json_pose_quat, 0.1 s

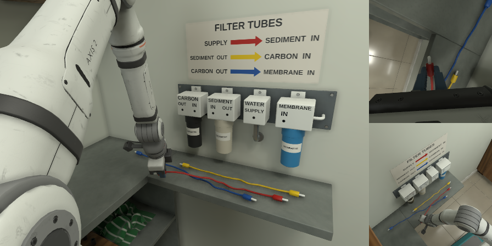R 549 297 46, 37 23 -90, 75 51 43, 14. Camera 59 -200 483, 74 58 -35, 60 -80 -6
{"arm": {"position": [0.549, 0.297, 0.046], "rotation": [0.112, 0.458, 0.861, 0.192], "gripper": 0.014}}

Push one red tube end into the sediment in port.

{"arm": {"position": [0.566, 0.297, 0.080], "rotation": [0.067, 0.470, 0.872, 0.120], "gripper": 0.000}}
